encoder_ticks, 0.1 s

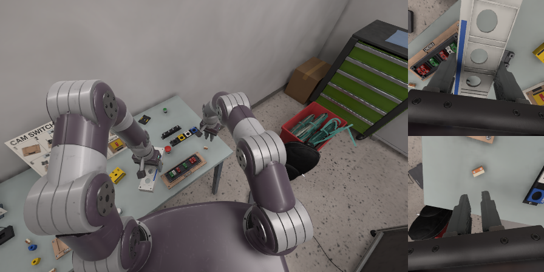R joints -10 62 21 59 0 37 45, 550 -105 90, 1 0 -100, 57 82 0, 20. L joints -3 19 38 109 -3 14 -8, 365 175 180, 0 1 -100, 24 97 1, 58. Torso joints 890. Base. Camera 15 -8 894, 56 -7 -82, -12 -99 0
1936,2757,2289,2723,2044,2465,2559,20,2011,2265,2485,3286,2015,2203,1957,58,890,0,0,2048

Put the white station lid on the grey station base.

1936,2760,2295,2715,2045,2465,2559,20,1909,2334,2490,3246,2036,2168,1874,48,892,0,0,2048
